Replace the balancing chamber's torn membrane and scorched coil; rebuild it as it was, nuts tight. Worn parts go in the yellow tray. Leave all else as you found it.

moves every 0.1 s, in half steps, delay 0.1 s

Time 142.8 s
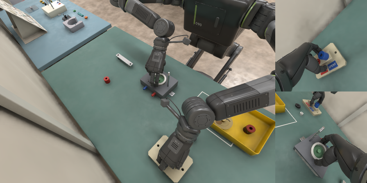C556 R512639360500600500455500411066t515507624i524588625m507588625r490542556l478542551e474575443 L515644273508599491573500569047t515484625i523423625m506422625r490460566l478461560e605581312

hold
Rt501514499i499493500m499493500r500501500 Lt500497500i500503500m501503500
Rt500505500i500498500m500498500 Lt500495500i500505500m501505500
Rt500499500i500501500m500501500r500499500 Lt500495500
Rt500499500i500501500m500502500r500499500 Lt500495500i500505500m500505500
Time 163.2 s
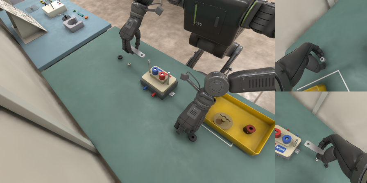C556 R487613385500600500427500432018t515529624i524563625m507563625r490542556l478542551e472566477 L533650304501600500572499569027t515475624i523432625m507432625r490460566l478461559e627578310

R578484425e524464396
R578492425499498498500e531470398
R573498428
R567502433
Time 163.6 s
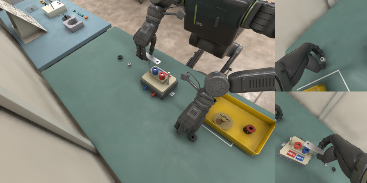C556 R505611366500600500427500432018t514529624i524563625m507563625r490543556l478542551e480557450 L533650303500600500572499569027t515475624i523432625m507432625r490460566l478461559e627578310

R549504453
R531506472
R512504490
R503500500
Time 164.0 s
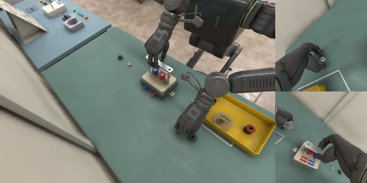C556 R513612359500600500427500432018t514529624i524563625m507563625r490543556l478542551e484556440 L533650303500600500572499569027t515475624i523432625m507432625r490460566l478461559e627578310

hold
hold
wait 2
R498498504
R497498505
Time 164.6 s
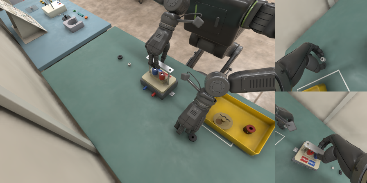C556 R513613359500600500427500432018t514529624i524563625m507563625r490543556l478542551e484556440 L533650303500600500572500569027t515475624i523432625m507432625r490460566l478461559e627578310

hold
hold
hold
R501502504
R500506503
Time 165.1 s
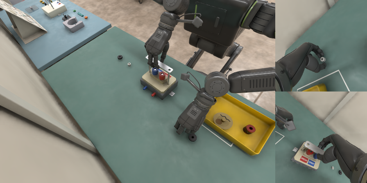C556 R513613359500600500427500432018t514529624i524563625m507563625r490543556l478542551e484556440 L533650303500600500572499569027t515475624i523432625m507432625r490460566l478461559e627578310

R500508503
R500508503
R498510501
R498510501500502503500t503522493m499489496
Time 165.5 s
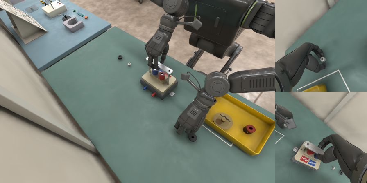C556 R513615359500600500427500432018t514529624i524563625m507563625r490543556l478542551e483557440 L533650303500600500572499569027t515475624i523432625m507432625r490460566l478461559e627578310

R501508504
R505504506500500500500
R502504506
R500506503
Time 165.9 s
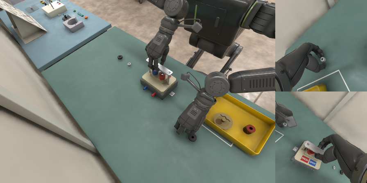C556 R513617359500600500427500432018t515530624i524563625m507563626r490543556l478542551e483558439 L533650303500600500572499569027t515475624i523432625m507432625r490460566l478461559e627578310

R500510503
R501514502
R500518503
R500520503
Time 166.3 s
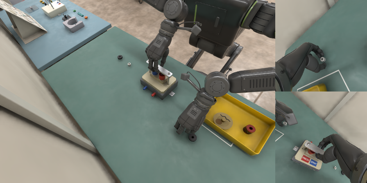C556 R513620359500600500427500432018t515530624i524563626m507563626r490543556l478542551e483559439 L533649303500600500572500569027t515475624i523432625m507432625r490460566l478461559e627578310

R500518503
R500516503
hold
hold
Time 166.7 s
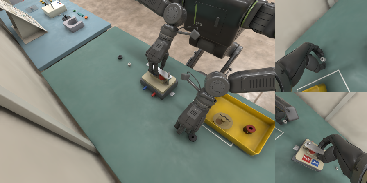C556 R513624359500600500427500432018t515529624i524563625m506563625r490543556l478542551e482561438 L533649303500600500572500569027t515475624i523432625m507432625r490460566l478461559e627578310

hold
R500500503t502516495i499492497m499491496 Lt500498500i500501500m500502500
Rt501506499i500497499m500497499 Lt500496500i500504500m500504500
Rt500499500i500501500m500501500 Lt500496500
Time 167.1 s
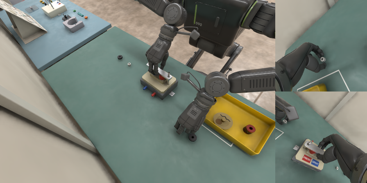C556 R513624359500600500427500432019t515529624i524563625m506563625r490543556l478542551e482561438 L533650303500600500572500569026t515474624i523432625m507433625r490460566l478461559e627578310

R500498503t500499500i500502500 Lt500496500i500504500m500504500
R500486503t500499500i500502500m500502500 Lt500497500i500504500m500504500
R500470503t500498500i500502500m500502500 Lt500497500i500504500m500504500
R496448508t500496500i500505500m500505500r500499501l500499501 Lt500497500i500504500m500504500
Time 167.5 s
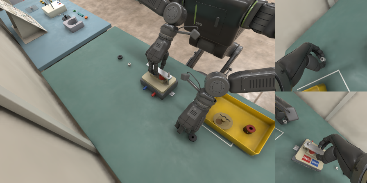C556 R513622359500600500427500432023t515527624i524565625m506565626r490543556l478542551e482561438 L533650303500600500572499569016t515469624i523438625m507438625r490460566l478461559e627578310

R487438516t500497500i500504500r500499502 Lt500497500i500504500m500504500
R468448536r500498506l501498505e490478554 Lt500501500i500504500m500504500
R449474554r500499504l501499504 Li500499500m500505500
R437498566r501497504 Lt500496499i500501499m500500499r500500499
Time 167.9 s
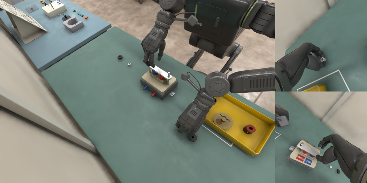C556 R508612364500600500427500432030t514524624i524569625m506570626r490541560l478540554e482556445 L533649303500600500572500569012t515469624i524441626m507442625r490460566l478461559e627578310

R432520572r500499505l501499504 L500496503t501489498i499503499m499501499r500500498l501500499
R432534572l501499504 L500484503r500500497l501499497
R434542568r500501503 L499468508t501493498r500500497
R437548566 L494450528i499505498m500503498r500500497l501500497
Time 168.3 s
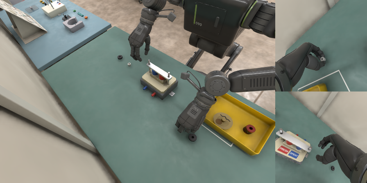C556 R493617378500600500427500432031t514524624i524569625m506570626r490540565l479539559e474562463 L533648304500600500572500569010t515466624i524440626m506442625r490460564l479460557e627578310

R439552564r500500501e484548585 L489436550t500494498i499506498r500500497l500500498
R440560563e490550580 L485426568t500493498i499506498m500504498r500500497l500500498
R445562559e496548572 L483422578t501492498r500500497l500500498
R452568552e499546565 L482424586t501491498r500499497l500499498
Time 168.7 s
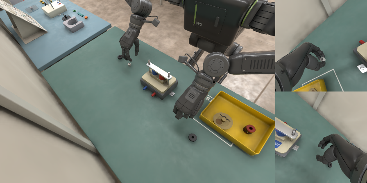C556 R479631393500600500427500432031t514524624i524569625m506570626r490540566l479539559e470575485 L530632317500600500572500569010t515466624i523441625m506443624r490460560l479460554e624569313

R460564543500498500500 L481426588t501490497i499506498l500499498
R476550527 L481428588m500504499r500499498l500499498
R490534513 L482432589t501489497i499507498r500499498e455448531
R500516503 L481440588l500499499e458446534
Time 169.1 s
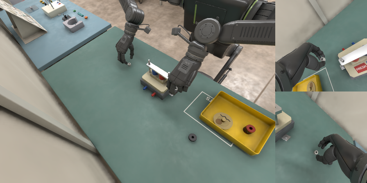C556 R473642399500600500427500431031t514524624i524569625m506570626r490540566l479539559e471581493 L526619333500600500572500569009t515466624i524441625m506443625r490459557l478459552e617561316

L484452579r499499499
L490476557
L494496533
L498504514
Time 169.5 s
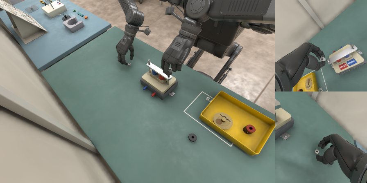C556 R473643400500600500427500431031t514524624i524569625m506570626r490540566l479539559e471582493 L523611348501600500572500569009t515466624i524441625m506443625r490458556l478458551e609552323

L503500503
L503498500501502502500
hold
hold
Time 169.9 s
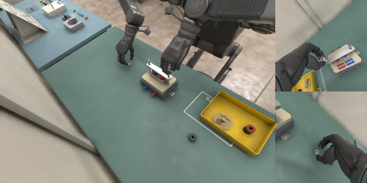C556 R473643399500600500427500431031t514524624i524569625m506570626r490540566l479539559e471582493 L522612349500600501573500569009t515466624i524441625m506443625r490458556l478458551e607552323

R501498502
hold
L503498497
hold
hold
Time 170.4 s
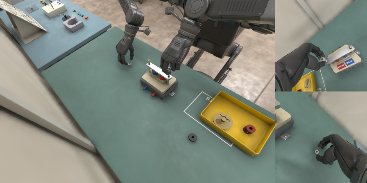C556 R473643400500600500427500431031t514524624i524569625m506570626r490540566l479539559e471583493 L522612349500600501573500568009t515466624i524441625m506443625r490458556l478458551e607552323

hold
R503510497t501503500i499499500m500498499 L503504500
R505522496t501507499i499496500m500496499r500500498l500501499 L504508502
R505528496t501502500i500499500m500498500r500501500l500501500 L503510500
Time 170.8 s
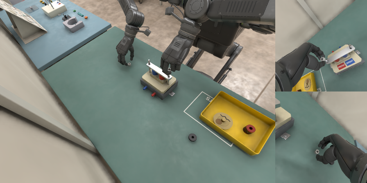C556 R473645399500600500427500431028t515525624i524569625m506569625r490540566l479539559e470583493 L522613349500600501573500568009t515466624i524441625m506443625r490458556l478458551e607552323

R503524497t500499500l500500501 L503512500
R503514500i500501500r500500501 L504512502
L504512502498500501500
L503506500
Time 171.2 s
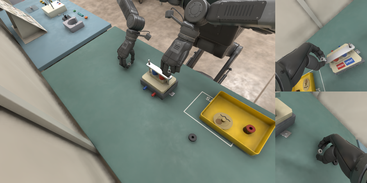C556 R473649399500600500427500431027t515526624i524568625m506567625r490540566l479539560e470585491 L522615349500600501573500569009t515466624i524441625m506443625r490458556l478458551e607554322

hold
hold
hold
hold
R503496497501502502500
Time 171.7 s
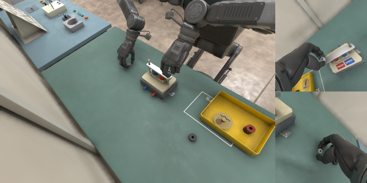C556 R473649399500600500427500431027t515526624i523568625m506567625r490540566l479539560e470585491 L522616349500600500573500569009t515466624i524441625m506443625r490458556l478458551e606554322

hold
hold
hold
L503510500
